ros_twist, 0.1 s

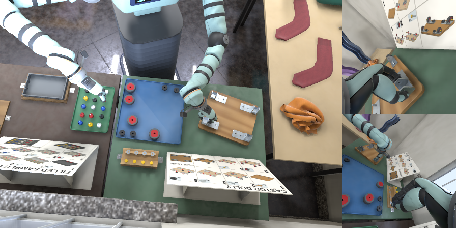R 470 -300 219, 14 10 -98, 81 57 17, 0, tips 12 34 104, 18 42 105, 4 41 105. L 624 101 56, 1 2 -100, -63 -78 -2, 23, tips 13 -23 104, 18 -58 105, 3 -58 105. Base. Camera 869 -203 1065, -29 15 -94, 30 95 6

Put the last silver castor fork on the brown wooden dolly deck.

right_twist: {linear: {x: 0.000, y: 0.000, z: 0.000}, angular: {x: 0.00, y: 0.00, z: 0.00}}
right_gripper: {position: 0.000}
right_thumb: {thumb_x: 0.000, thumb_y: 0.000, thumb_z: 0.000}
right_index: {index_x: 0.000, index_y: 0.000, index_z: 0.000}
right_middle: {middle_x: 0.000, middle_y: 0.000, middle_z: 0.000}
left_twist: {linear: {x: 0.003, y: 0.001, z: -0.025}, angular: {x: 0.00, y: 0.00, z: 0.00}}
left_gripper: {position: 0.008}
left_thumb: {thumb_x: 0.000, thumb_y: 0.000, thumb_z: 0.000}
left_index: {index_x: 0.000, index_y: 0.000, index_z: 0.000}
left_middle: {middle_x: 0.000, middle_y: 0.000, middle_z: 0.000}
cmd_vel: {linear: {x: 0.000, y: 0.000}, angular: {z: 0.00}}
